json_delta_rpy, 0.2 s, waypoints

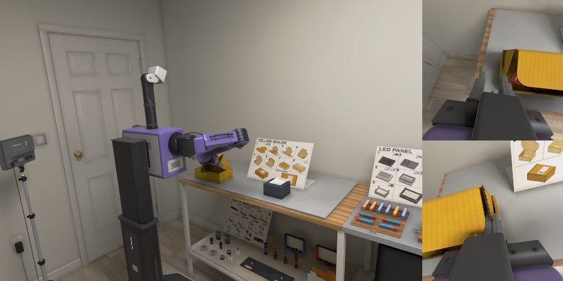R 514 -103 129, 82 -5 -57, -9 -100 -4, 6. L 487 142 168, 72 4 -69, -5 -99 -12, 33. Base. Camera -849 -1163 655, 75 63 -20, 63 -78 -6

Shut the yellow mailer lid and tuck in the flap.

{"right": {"position": {"x": 1.8, "y": 0.0, "z": -1.5}, "rotation": {"roll": 0.0, "pitch": 0.3, "yaw": 0.0}, "grip": 0.02}, "left": {"position": {"x": 13.6, "y": 8.7, "z": 46.8}, "rotation": {"roll": 6.1, "pitch": 15.6, "yaw": -9.7}, "grip": 0.42}, "base": {"forward": 0.2, "left": 0.0, "turn_left": 0.0}}
